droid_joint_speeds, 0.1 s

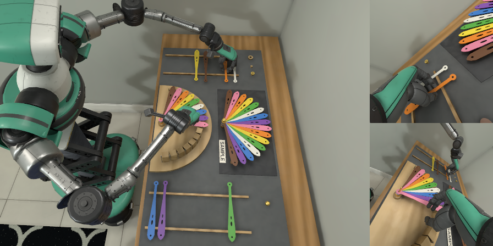R joints 93 44 -79 100 96 -61 -20, 527 -50 896, 0 -1 -100, 30 95 -1, 21, tips 15 29 125, 24 65 126, 6 65 126, -10 41 66, -21 39 59. L joints 95 46 -90 65 74 -48 23, 714 313 829, 0 0 -100, -100 4 0, 7, tips 15 -33 125, 24 -55 126, 7 -55 126, -10 -41 61, -22 -40 56. Torso joints 178. Base. Camera 557 -574 1768, -3 52 -85, 100 4 -1

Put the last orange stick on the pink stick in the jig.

[-0.01, 0.28, 0.05, -0.24, -0.28, 0.05, 0.54, 0.78, 0.000, 0.000, 0.000, 0.000, 0.000, 0.000, 0.000, 0.000, 0.000, 0.000, 0.000, 0.000, 0.000, 0.000, 0.000, 0.22, 0.10, 0.18, 0.25, 0.15, -0.35, -0.25, 1.00, 0.000, 0.000, 0.000, 0.000, 0.000, 0.000, 0.000, 0.000, 0.000, 0.000, 0.000, 0.000, 0.000, 0.000, 0.000, 0.001, 0.000, 0.000, 0.00]
